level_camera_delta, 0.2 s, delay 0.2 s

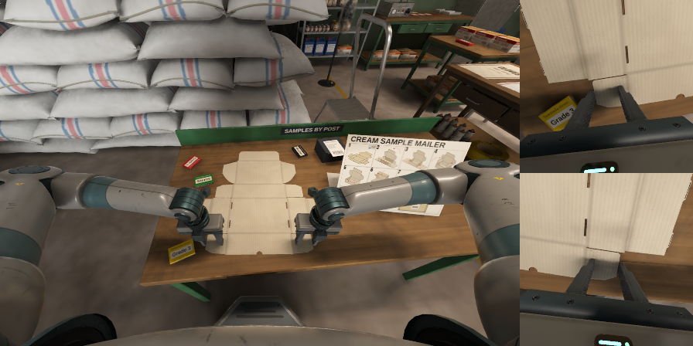R 168 658 244, -5 100 0, 100 5 0, 51. L -172 658 243, 5 100 0, 100 -5 0, 51. Base. Head 0 49. Camera 672, 0 75 66, 100 0 0

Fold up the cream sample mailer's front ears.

R498486500500500502499 L502487500500500498499 B500500500 E499500
